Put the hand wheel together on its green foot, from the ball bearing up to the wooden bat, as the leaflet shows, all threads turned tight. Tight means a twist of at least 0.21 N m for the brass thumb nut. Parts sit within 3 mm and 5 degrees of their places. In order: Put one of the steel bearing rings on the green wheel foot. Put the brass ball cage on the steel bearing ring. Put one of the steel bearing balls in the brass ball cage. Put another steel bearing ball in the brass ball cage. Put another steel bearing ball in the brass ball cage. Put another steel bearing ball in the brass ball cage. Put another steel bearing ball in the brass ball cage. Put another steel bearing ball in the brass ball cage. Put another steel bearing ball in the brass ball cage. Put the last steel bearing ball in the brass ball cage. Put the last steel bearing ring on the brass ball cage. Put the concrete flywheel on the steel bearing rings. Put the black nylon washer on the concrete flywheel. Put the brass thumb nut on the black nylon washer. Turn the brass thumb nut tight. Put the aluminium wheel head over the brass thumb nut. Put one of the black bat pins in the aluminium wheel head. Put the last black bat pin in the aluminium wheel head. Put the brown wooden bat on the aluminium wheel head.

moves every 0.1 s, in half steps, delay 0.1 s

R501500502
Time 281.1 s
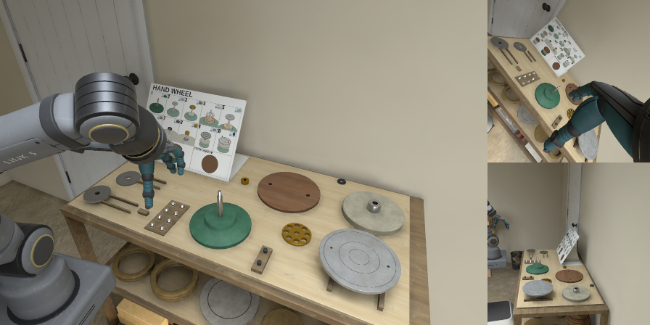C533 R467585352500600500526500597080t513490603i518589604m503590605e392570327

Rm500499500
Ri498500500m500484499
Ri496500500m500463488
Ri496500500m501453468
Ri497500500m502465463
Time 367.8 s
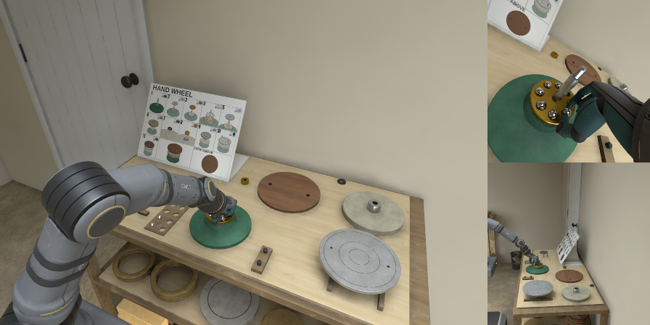C533 R488661411488599512572500569007t515524590i515551592m506538553e449572326

Rt499495500i499508499m500499503
Rt500497500m500500505
hold
Rm499500505
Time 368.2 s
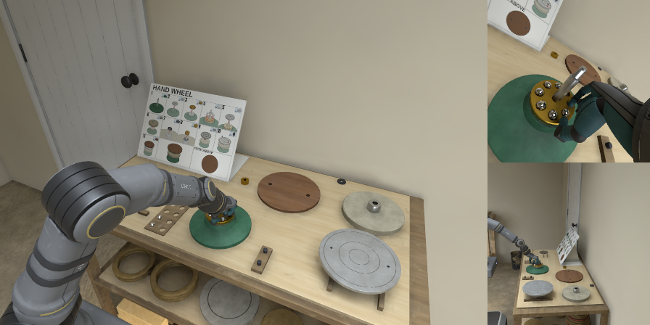C533 R488661411488599512572500569015t514520590i514558591m506537556e449572326

R500490500m499499504
R500472500m500499504
R490454486499502498500
R472444462499504496500m500500501
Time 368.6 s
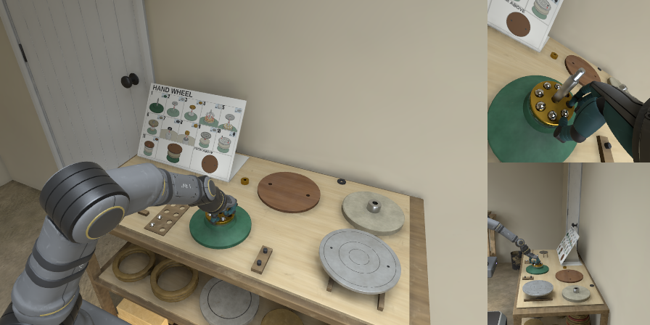C533 R488659411488599512573500569016t515519590i514559591m505537561e448572325

R440458453494506495500
R409488467492508494500
R389518498490510495500
R387534528490510495500
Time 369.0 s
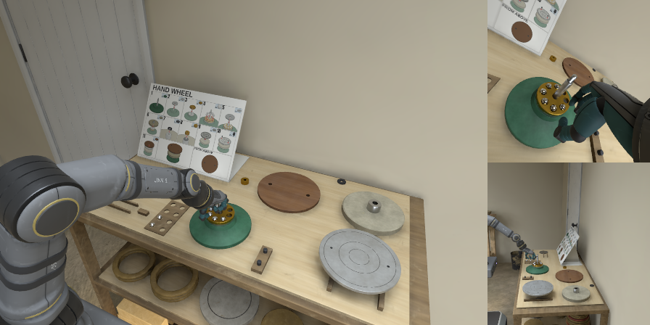C533 R479652405491599511575499566016t515519590i514559591m505537562e434566321

R389538548490510495500
R392540557492510494500
R390540564494512493500
R386540566493510492500
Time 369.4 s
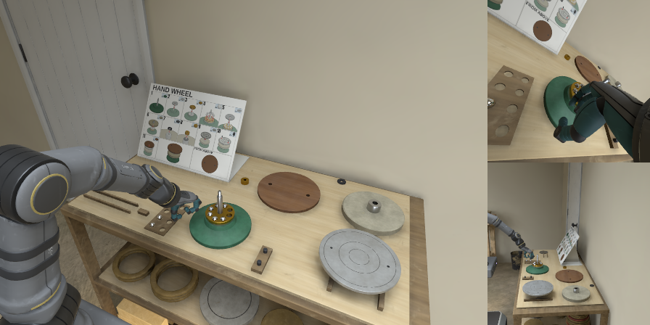C533 R459658411495600505579501562016t515519590i514559591m505537562e431566328

R393542561494510493500e571556596
R414552549494508495500e566566595
R443556532497506497500e560568580
R472552517e548558555
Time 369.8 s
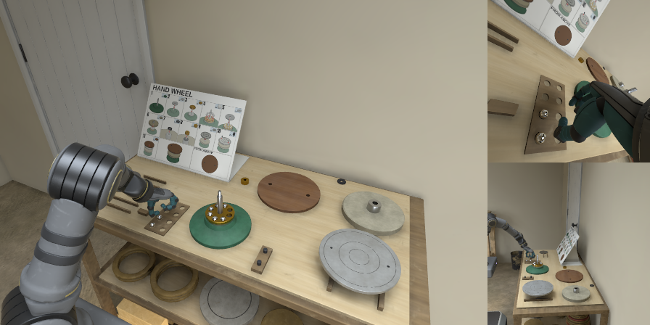C533 R441666422499600501582500557016t515519590i514559591m505537562e443575343

R489540505e536542531
hold
R502510499
hold
